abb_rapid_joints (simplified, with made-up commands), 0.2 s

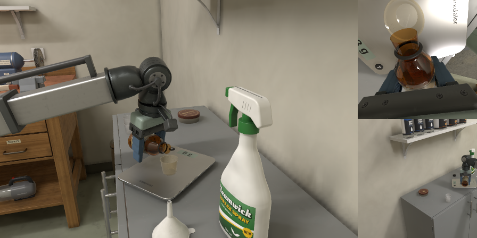R joints 2 101 160 185 11 -107 -121, 855 9 47, -11 18 -98, -86 -52 0, 58. Camera 787 -635 373, 22 91 -34, 97 -24 -2
MoveAbsJ [2.1,100.9,160.2,184.6,10.8,-107.5,-120.5], v10, fine, tool0;
g_MoveTo 57.8;

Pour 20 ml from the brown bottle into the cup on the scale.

MoveAbsJ [2.7,100.8,163.3,187.7,13.6,-109.2,-120.2], v80, fine, tool0;
g_MoveTo 53.2;
